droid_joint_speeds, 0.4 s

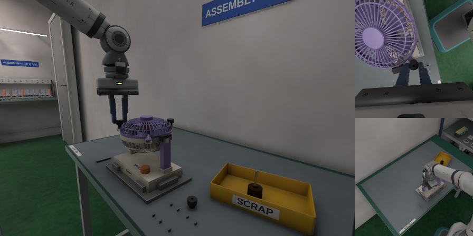R joints 23 7 115 0 58 95, 446 -163 169, -1 0 -100, -88 47 0, 21. Torso joints 372. Base. Camera 98 -593 275, 83 53 -19, 54 -84 1

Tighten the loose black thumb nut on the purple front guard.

[0.01, -0.03, 0.04, 0.01, -0.02, -2.01, 0.68, 0.000, 0.000, 0.000, 0.000]
